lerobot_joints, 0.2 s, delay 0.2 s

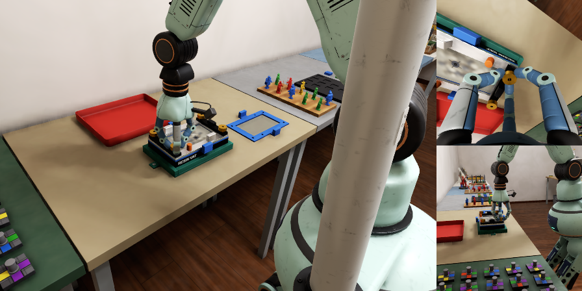R joints -13 22 122 -3 28 -72, 380 91 79, 0 1 -100, 5 100 1, 20, tips 0 -17 147, 16 9 146, -16 9 146. Torso joints 268. Base. Camera -133 478 509, 57 -61 -55, -69 -72 8
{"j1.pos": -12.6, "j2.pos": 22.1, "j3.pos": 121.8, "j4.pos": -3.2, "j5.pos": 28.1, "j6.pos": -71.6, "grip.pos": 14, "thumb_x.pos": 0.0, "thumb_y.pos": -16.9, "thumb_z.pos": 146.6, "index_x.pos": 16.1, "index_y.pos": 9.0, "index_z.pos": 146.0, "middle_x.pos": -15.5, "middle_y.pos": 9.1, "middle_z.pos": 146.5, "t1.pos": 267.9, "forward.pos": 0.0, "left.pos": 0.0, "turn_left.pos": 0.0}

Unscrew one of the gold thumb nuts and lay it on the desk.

{"j1.pos": -12.7, "j2.pos": 22.1, "j3.pos": 121.5, "j4.pos": -3.2, "j5.pos": 28.6, "j6.pos": -120.8, "grip.pos": 3, "thumb_x.pos": 0.0, "thumb_y.pos": -6.6, "thumb_z.pos": 141.8, "index_x.pos": 3.9, "index_y.pos": 2.2, "index_z.pos": 140.0, "middle_x.pos": -1.9, "middle_y.pos": 2.4, "middle_z.pos": 139.5, "t1.pos": 267.9, "forward.pos": 0.0, "left.pos": 0.0, "turn_left.pos": 0.0}
